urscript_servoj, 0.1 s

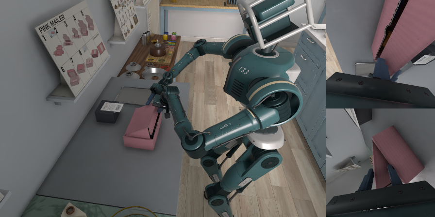R joints 59 59 -88 101 -35 12 25, 511 -139 108, 48 78 -40, -43 -18 -88, 40. L joints 63 15 -77 97 55 -69 -17, 458 -90 115, 26 -44 -86, 95 -4 31, 0. Torso joints 419. Base. Camera 441 847 869, 0 -78 -62, -100 0 0
servoj([1.0280, 1.0334, -1.5333, 1.7558, -0.6068, 0.2176, 0.4291]) # right
rq_move(163) # right
servoj([1.1016, 0.2550, -1.3490, 1.6971, 0.9512, -1.2036, -0.2998]) # left
rq_move(255) # left
set_torso([0.419])
set_base([0.000, 0.000, 0.0000])

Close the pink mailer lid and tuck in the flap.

servoj([0.9753, 1.0300, -1.5044, 1.7388, -0.5955, 0.2305, 0.3985]) # right
rq_move(208) # right
servoj([1.0838, 0.2622, -1.3585, 1.6975, 0.9319, -1.1877, -0.3002]) # left
set_base([0.000, 0.000, -0.0001])
